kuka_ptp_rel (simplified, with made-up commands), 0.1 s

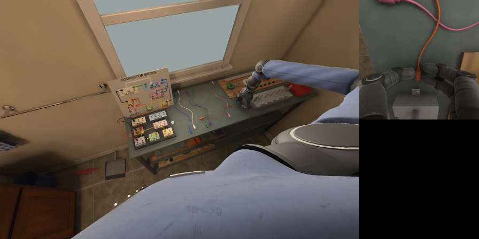R joints 42 75 -66 89 -68 -16 103, 579 -725 877, -1 -8 -100, 100 -7 -1, 16, tips 0 -20 159, 15 18 160, -15 19 160. Torso joints 933. Base. Head -19 58. Camera 121 -34 1734, 49 -17 -85, -33 -94 -1

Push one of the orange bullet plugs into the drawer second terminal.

PTP_REL {A1 -0.30, A2 -0.33, A3 -0.08, A4 -0.51, A5 0.46, A6 -0.08, A7 -0.31}
GRIP(8.7)
SET_index({index_x 0.0, index_y -1.4, index_z 0.0})
SET_middle({middle_x 0.0, middle_y -1.4, middle_z 0.0})
